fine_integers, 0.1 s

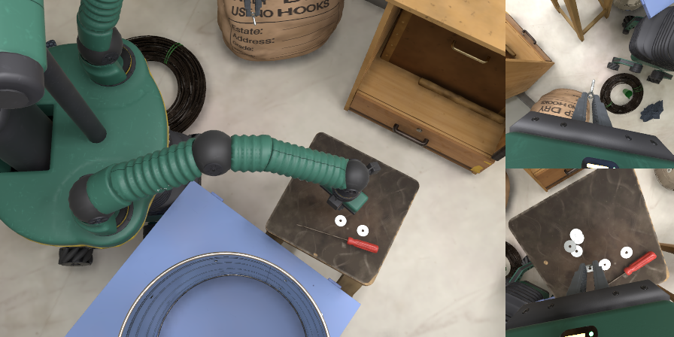R 646 -181 639, 3 1 -100, 70 -71 1, 16. L 445 326 775, 0 0 -100, -100 -7 0, 13. Base. Camera 403 -496 2012, 2 29 -96, 100 -5 0
64615,-18147,63874,-29041,-11919,-506,1557,44521,32647,77501,22981,-21370,-50,1325,0,0,0

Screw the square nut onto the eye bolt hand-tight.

64355,-18338,65488,-28885,-12103,-680,0,44503,32662,77516,22984,-21372,-34,50,2,10,2
